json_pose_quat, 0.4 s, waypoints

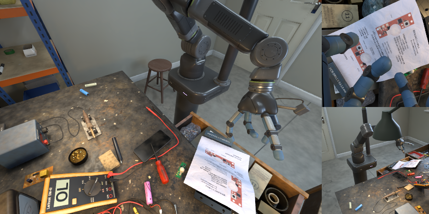R 235 486 147, 28 41 -87, 79 -62 -3, 82, tips 0 -41 146, 115 0 128, 0 57 147, 15 0 120. Camera 611 532 532, -41 -58 -70, -82 57 1
{"arm": {"position": [0.235, 0.486, 0.147], "rotation": [0.127, -0.871, -0.419, -0.223], "gripper": 0.082, "thumb": [0.000, -0.041, 0.146], "index": [0.115, 0.000, 0.128], "middle": [0.000, 0.057, 0.147], "ring": [0.015, 0.000, 0.120]}}

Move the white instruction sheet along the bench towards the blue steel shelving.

{"arm": {"position": [0.220, 0.547, 0.098], "rotation": [-0.080, -0.934, -0.251, -0.242], "gripper": 0.083, "thumb": [0.000, -0.041, 0.147], "index": [0.116, 0.000, 0.128], "ring": [0.016, 0.000, 0.119]}}
